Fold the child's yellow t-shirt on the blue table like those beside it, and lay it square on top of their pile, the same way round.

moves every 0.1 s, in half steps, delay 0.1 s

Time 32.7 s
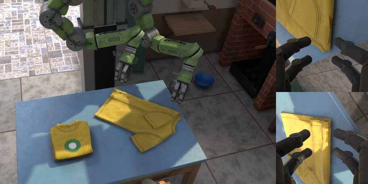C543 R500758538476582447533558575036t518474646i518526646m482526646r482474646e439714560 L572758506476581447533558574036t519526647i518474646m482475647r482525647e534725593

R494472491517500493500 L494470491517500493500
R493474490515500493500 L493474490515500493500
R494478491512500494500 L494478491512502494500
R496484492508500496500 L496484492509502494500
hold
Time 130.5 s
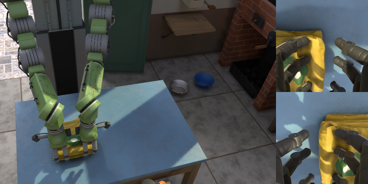C543 R442760419504600501471500596040t518472646i518528646m482528646r482471647e406695488 L469760427497600499530500404041t518528647i518471646m482472647r482528646e472683504

R502484501496500499500 L500484503496500499500
R499480502494500498500 L499480504494500498500
R499476504491500499500 L498476506492500497500
R498468506490500497500 L499466504490500497500
R499462509488500496500 L499462509488500496500
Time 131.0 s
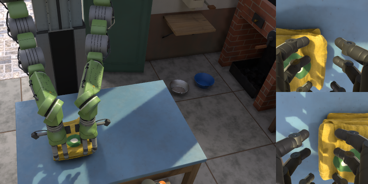C543 R443756419505600497471504595040t518472646i518528646m482528646r482471647e405696490 L469756427498600495530496405041t518528647i518471646m482472647r482528646e471685507

R497458510486500495500 L497460510486500495500
R499460512486500495500 L498460513485500497500
R496464512488500496500 L498462513488500496500
R496468512491500499500 L496468512491500496500
R497476510493500500500 L496478509492500497500
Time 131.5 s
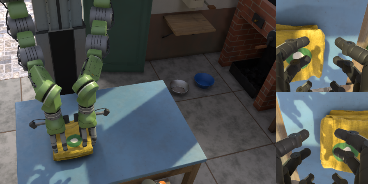C543 R442746420509599485471517594040t518472646i518528646m482528646r482471647e402700497 L468746429502599483529483406041t518528647i518471646m482472647r482528646e470692516

R498484506494500498500 L499486509496500499500
R499492504 L501492506
L500494503
hold
hold
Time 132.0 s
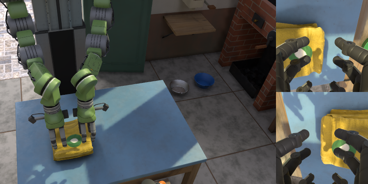C543 R442742422510598481471521593040t518472646i518528646m482528646r482471647e401701500 L468742430503598480529480406041t518528647i518471646m482472647r482528646e470693519

R494494505t500497500i500502500m500502500r500498499 L503494510498500499500t500503500i500498500m500497500r500502500
R487488508t500491500i500508500m500508500r500492499 L507490515t500508500i500492500m500492500r500508500
R481484513499498502500t500486500i500513500m500513500r500487500 L508484523498498499500t500513500i500487500m500487500r500513500
R477482515t500484500i500517500m500517500r500483500 L510480527t500516500i500483500m500483500r500517500
R471478516497498500500t500483500i500518500m500518500r500482500 L514478532500498497500t500517500i500482500m500482500r500518500
